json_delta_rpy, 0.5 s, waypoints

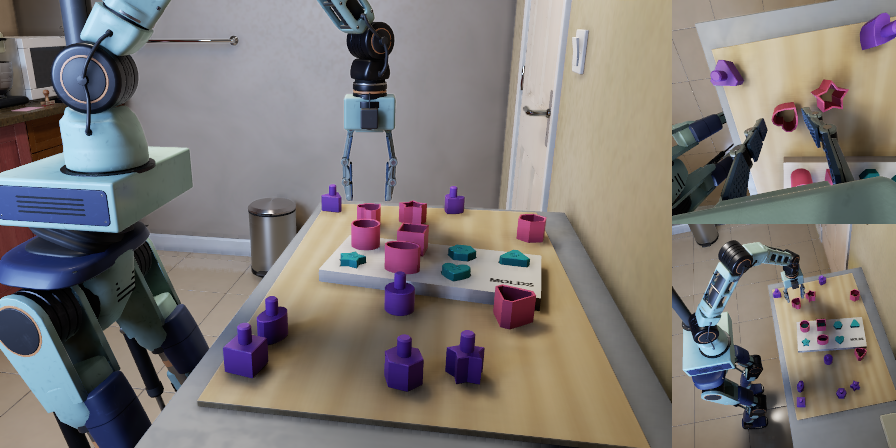R 436 239 942, 0 1 -100, 99 13 0, 63. Base. Camera 592 -857 1251, -19 93 -33, 98 20 -1

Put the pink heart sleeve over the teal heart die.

{"arm": {"position": {"x": 0.3, "y": -0.3, "z": -32.5}}, "base": {"forward": -0.1, "left": 0.0, "turn_left": 0.0}}
